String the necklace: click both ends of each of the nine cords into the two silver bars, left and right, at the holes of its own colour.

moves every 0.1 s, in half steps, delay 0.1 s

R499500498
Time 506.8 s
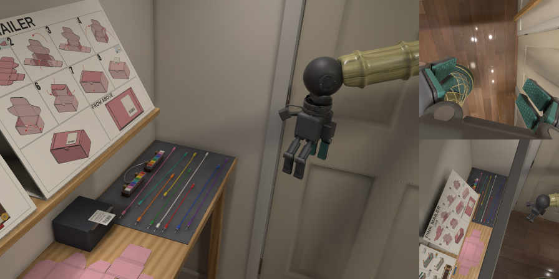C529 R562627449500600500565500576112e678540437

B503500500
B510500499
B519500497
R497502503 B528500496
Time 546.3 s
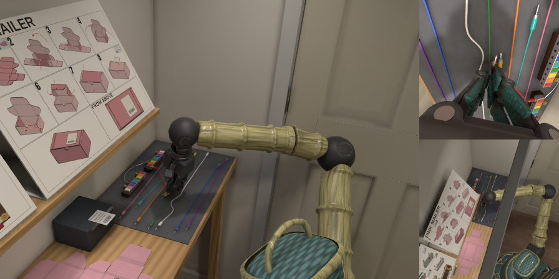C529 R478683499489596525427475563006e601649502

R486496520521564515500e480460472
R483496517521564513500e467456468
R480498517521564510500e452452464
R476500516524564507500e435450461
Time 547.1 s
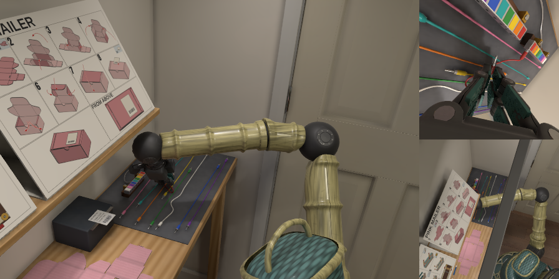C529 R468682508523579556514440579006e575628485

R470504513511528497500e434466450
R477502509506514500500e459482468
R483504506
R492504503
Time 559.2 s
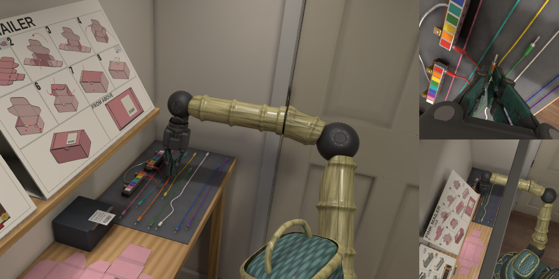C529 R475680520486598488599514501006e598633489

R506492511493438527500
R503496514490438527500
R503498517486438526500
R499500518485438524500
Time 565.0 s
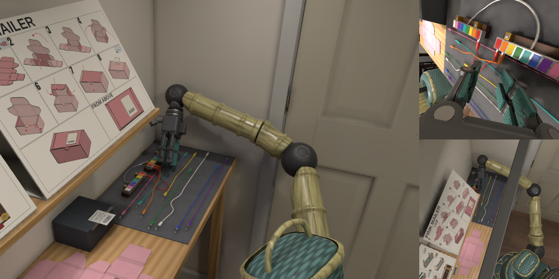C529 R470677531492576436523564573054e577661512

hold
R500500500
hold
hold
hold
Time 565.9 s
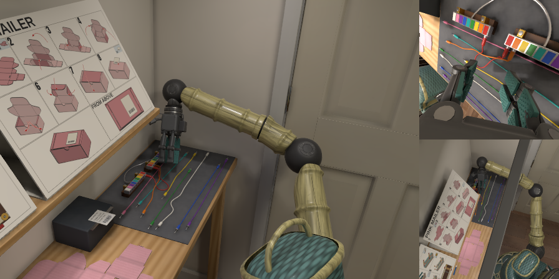C529 R472674524501590457520542588054e580651505

R508482432552458495500e512426442
R501490453527448504500e508460466
R497502475504444513500
R496504482490444518500
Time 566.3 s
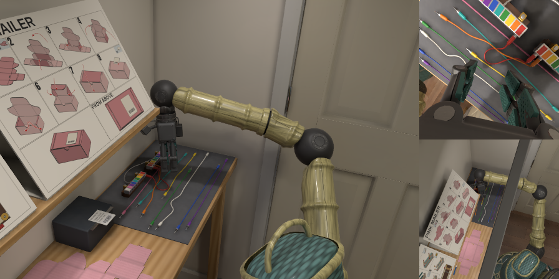C529 R472672512508598483484518597054e582642498

R497504483485444521500
R494506480485442521500
R496506476487440521500e507540530
R495510473487438521500e505540530
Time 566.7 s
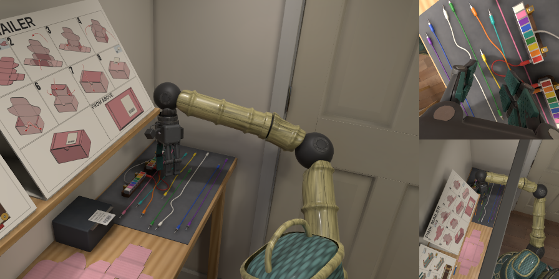C529 R472673509503597476446522581054e584647502

R498514473489438523500e509540528
R498514470489440526500e510542527
R497518466488440530500
R494522460488444530500
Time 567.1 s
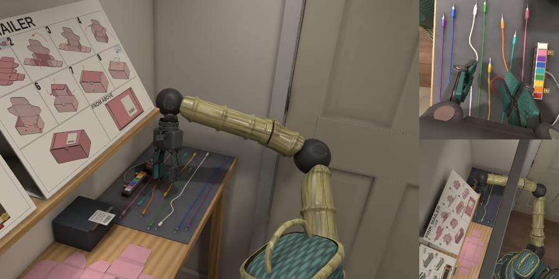C529 R471677501497594467409511540054e586658510

R487526442496458527500
R475530431507472521500
R463524438530486504500e470472485
R454518455549498490500e440438464
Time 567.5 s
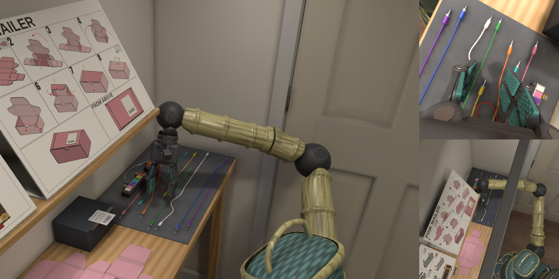C529 R466683489492596473402497517054e585659510

R461510468548502485500e442436460
R474504480535502490500
R487504493518502496500
hold
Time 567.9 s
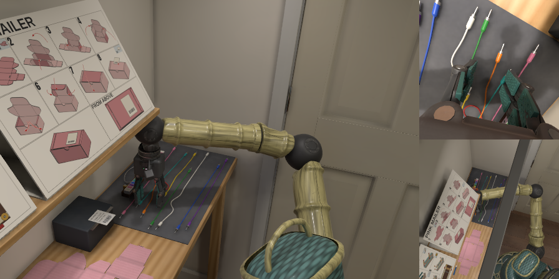C529 R460684484500600500402500518054e576649504

hold
hold
R499498499
hold
hold
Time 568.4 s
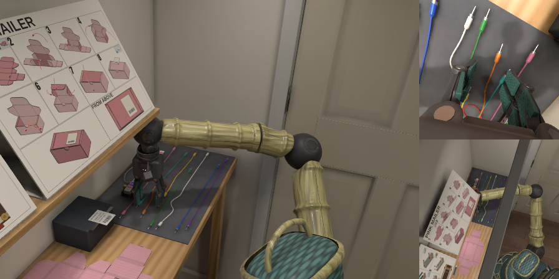C529 R459684484500600500402500518054e576649503

R499498499
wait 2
R500500500
hold
R499500496500500500460
R494500489500502500500
R490502482
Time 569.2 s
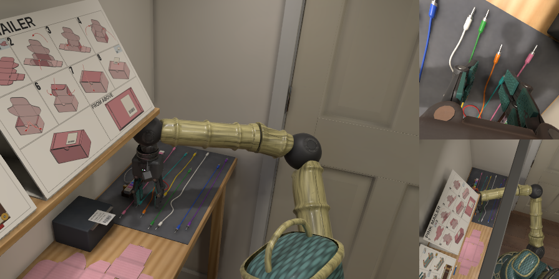C529 R459684484500600500402500518042e576649503

R491502480500502500500
R494506486
R499514493
R499518499
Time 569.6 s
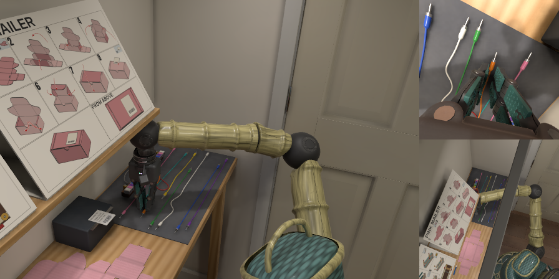C529 R457685480500600500402500520014e574647502

R500516500
R500510500
hold
R500504500500502500486
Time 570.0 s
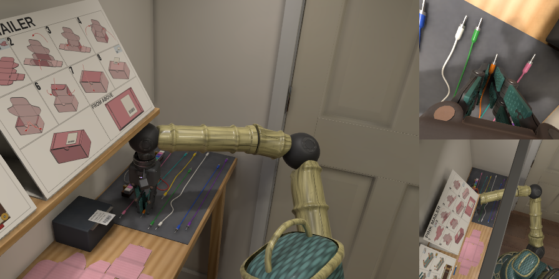C529 R457688480500600500402500520014e574648503

hold
R500504500500500500500
hold
hold
hold
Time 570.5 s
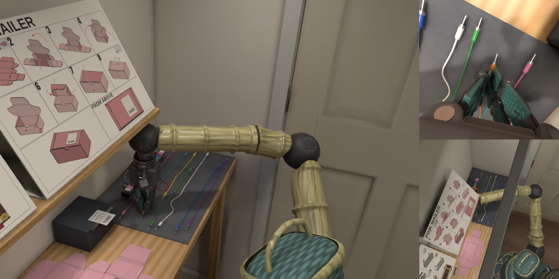C529 R458688480500600500402500520006e574648503

R504492516501506501500e507506504
R510484532501514504500
R517482542503532514500
R522484541509550520500
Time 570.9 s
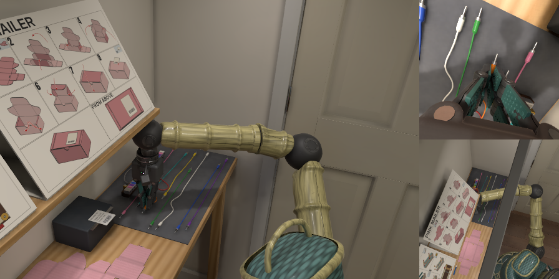C529 R460686486495600502406495532006e579649503

R524486538512558520500e562490491
R522490532513558521500e555490490
R519492530514558520500e547482484
R517492525517558517500e534474477
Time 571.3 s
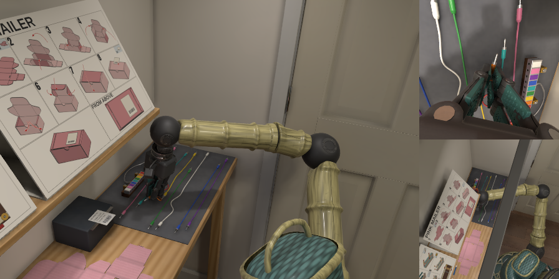C529 R464684493484598514426479564006e589647502

R514494525520558514500e521470473
R512496525521558513500e508466469
R507496521524558510500e494458463
R506498520524558507500e478454459
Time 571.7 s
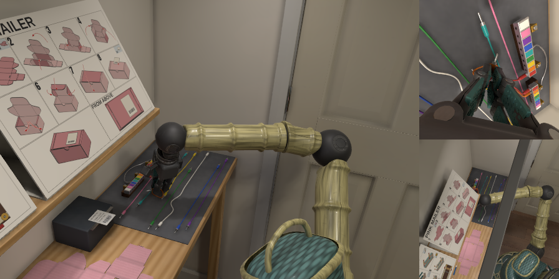C529 R467683499485592535463462585006e594641496

R503498520524558504500e464452457
R499498521524558501500e449452452
R492500520525558500500e433452451
R489500517525554497500e423458453
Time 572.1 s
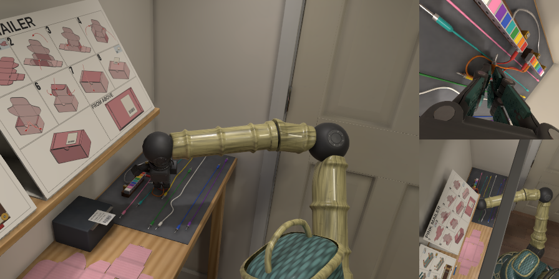C529 R467682504505583556507444582006e584628484

R486502517518542496500
R483504514511526497500
R483504511504512499500
R483504506
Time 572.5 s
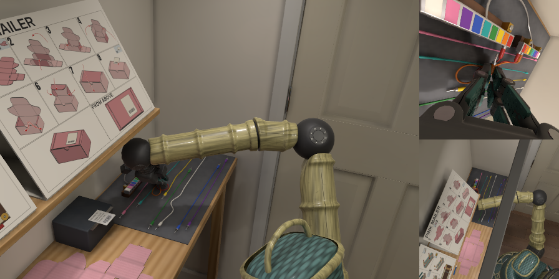C529 R465683507519577561523436573006e573624479

R484502504
R486500503
R489500503
R489500503
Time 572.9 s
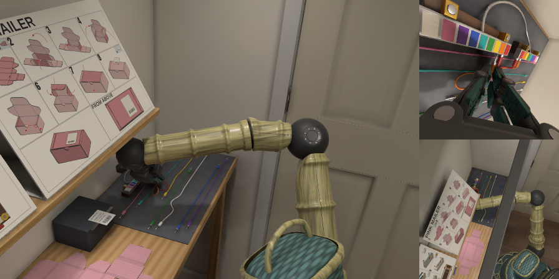C529 R461683508520577561523436573006e569624479

hold
R497500500501500501500
hold
R497498500
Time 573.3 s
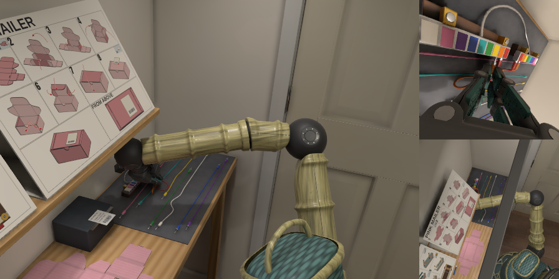C529 R460684509520577561523436573006e568624479

hold
hold
hold
R494500500
R492500500
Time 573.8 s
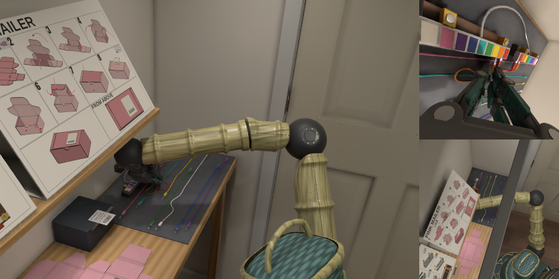C529 R460684509520577561523436573006e567624479

R496500499
R500500497500500500510
R501500499500500500507e501504507
hold
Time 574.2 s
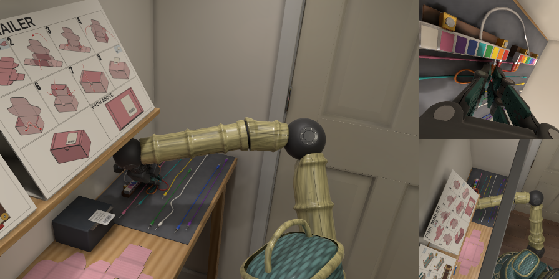C529 R460684509520577561524436573016e567625479

R500500500
R501498499
R516500496
R528500491
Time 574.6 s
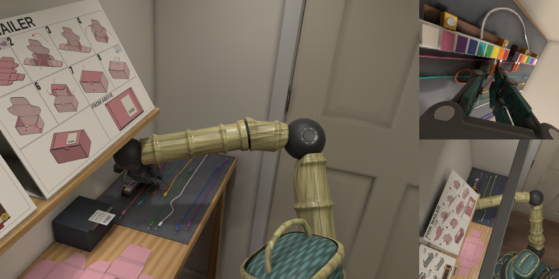C529 R460684509520577561524436573013e567625479

R523498491
R508500497
hold
R500498500500500500487
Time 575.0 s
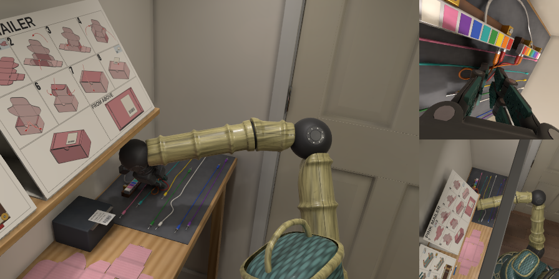C529 R464684507520577561524436573013e571624479

hold
hold
hold
R499500499
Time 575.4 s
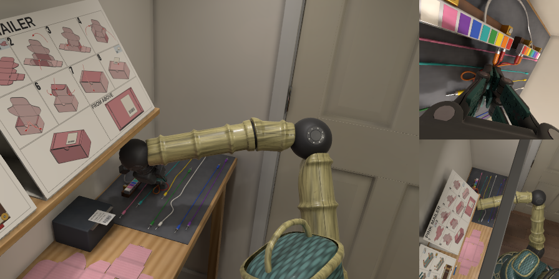C529 R464684507520577561524436573002e572624479

R494500500
R489500503
R486500503
R484500504
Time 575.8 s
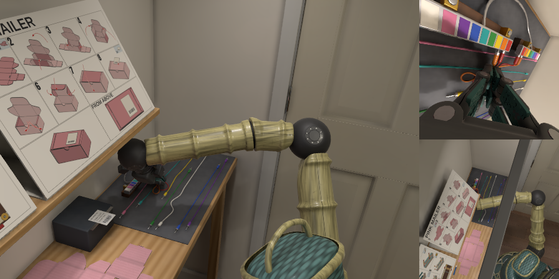C529 R463683508520577561524436573002e570624479

R484500504
R486502506
R487502504e493506507
hold
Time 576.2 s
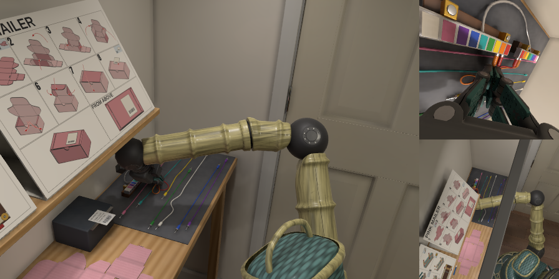C529 R462683508521577561524436573002e568624478

hold
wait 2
R490502504
R494502503
R497502503500498503515
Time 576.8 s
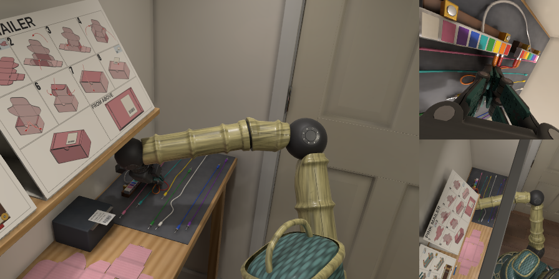C529 R462683508521577561523436573002e568624479

R499502501
R496502501501498501500
hold
R500498500
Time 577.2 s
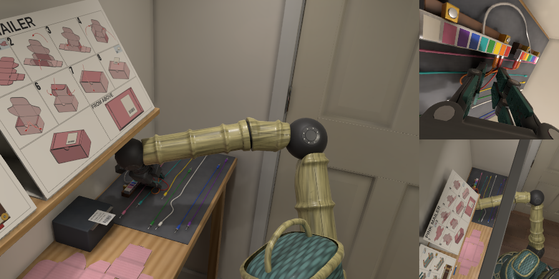C529 R461684508520576561523436573021e568624479

R501488496
R500478489500500500533
R501472484
R503472486e506494491
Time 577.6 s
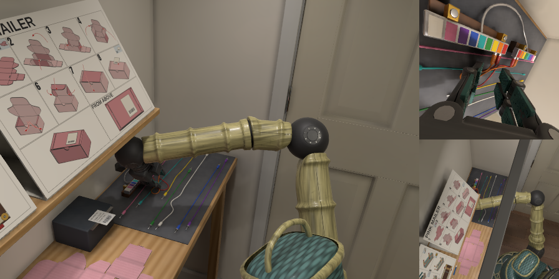C529 R461680507520576561523436573044e569623478

R501482490
hold
R500500500
hold
hold
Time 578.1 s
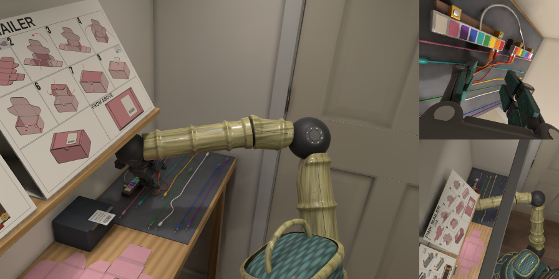C529 R462677505520576561523436573054e570623477

hold
R510502498493488501500
R520504500487474502500
R530504504479458502500e578536549
R530504504472446497500e588552561
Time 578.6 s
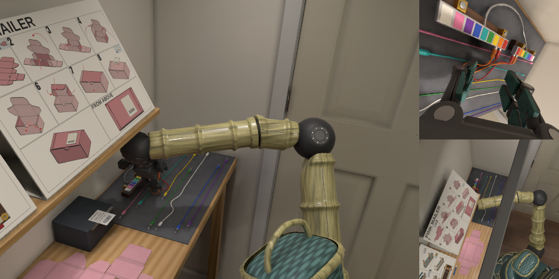C529 R465678505511580558513441579054e580626482

R533504507469440495500e581558563
R527502504469438492500e566558556
R524502504470440488500e546556548
R520504505472440483500e527550541
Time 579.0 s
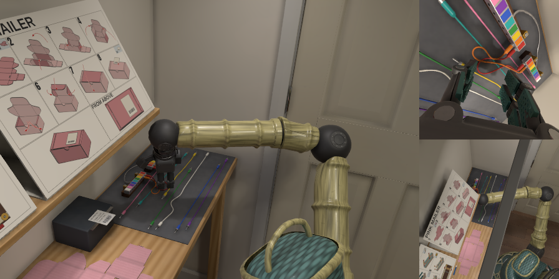C529 R471679506494592539472461588054e594639495

R516502504474438480500e510540535
R513502501479438479500e495532528
R507502499481438476500e480524523
R503502497484440473500
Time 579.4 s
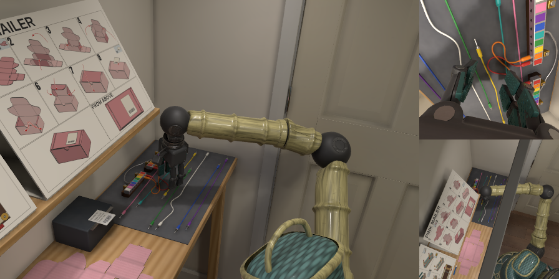C529 R474680507495598519430483570054e594646501

R500502494488452477500
R497502494494466483500e476494496
R499498496497482492500
hold
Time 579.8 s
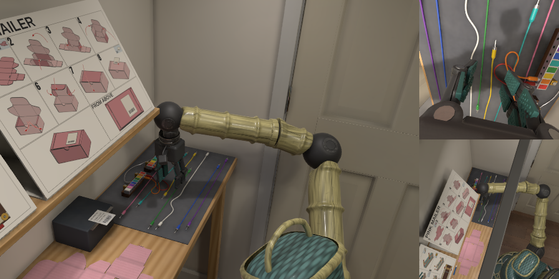C529 R474680506504599511411499545054e590646502

hold
hold
R491504489507492496460
R484510482514482494500
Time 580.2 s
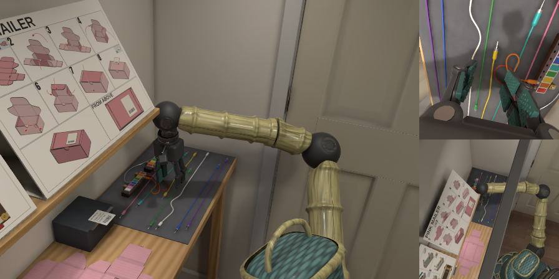C529 R474680506505599511410500543054e588645501

R481516479513482496500
R489520486511486497500
R494524492
R499518496
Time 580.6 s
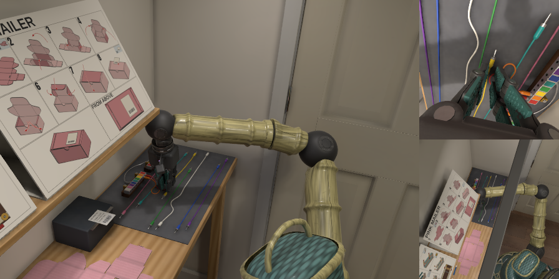C529 R471683502507598520405500532014e586644500

R499510501
R494502500
R496502499
R499506499
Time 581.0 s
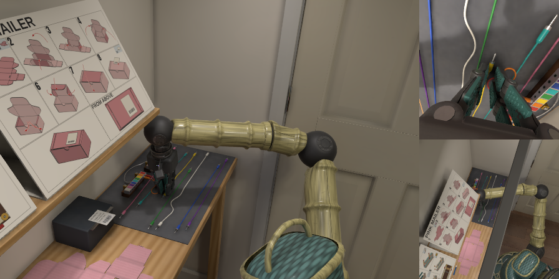C529 R470686502507598521405500531014e585644500

R500508500
hold
R500502500
R500502500500498500493
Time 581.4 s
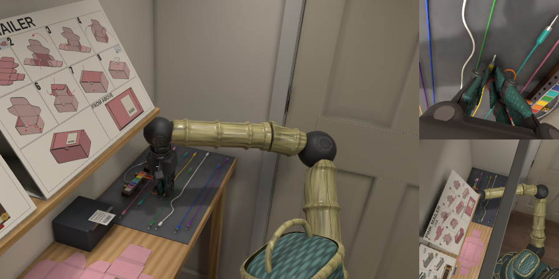C529 R471687502507598521405500531014e585645500

R500502500500498500493
R499502501500500500494
hold
hold
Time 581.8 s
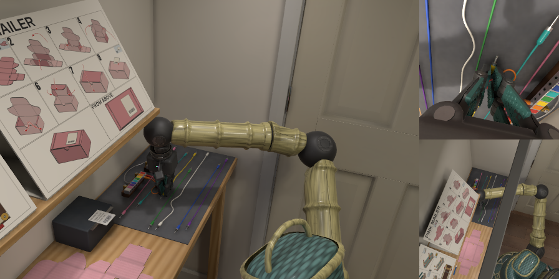C529 R470687502507598521405500531007e585645500

hold
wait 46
R500490500501510504500
R500478503503522508500
R503476503509538514500e515486487
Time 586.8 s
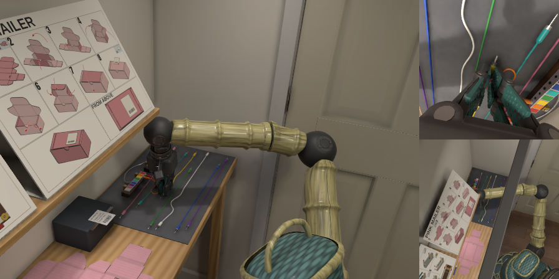C529 R470686503506598521407498536007e586643499

R504482501513554521500e521482484
R504488501516560521500e518476479
R501488501519560521500e510470473
R497494500521560518500e498466467
